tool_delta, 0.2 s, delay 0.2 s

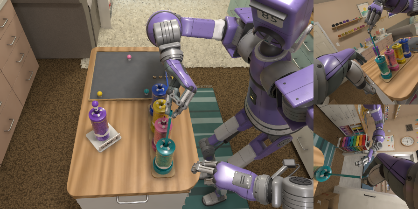R 67 512 405, -37 67 -64, 84 -6 -55, 0, tips 15 37 125, 16 56 126, 6 44 68, -11 40 60. L 183 625 270, -29 91 30, 89 37 -27, 85, tips 15 4 124, 24 -97 125, 7 -97 125, -10 -40 66. Base. Camera 849, 4 76 64, 100 -5 0

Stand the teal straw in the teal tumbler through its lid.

R543497538t501505499i500495499m500500500r500500500 L500500500t500500500i500500500m500500500r500500500 B500500500
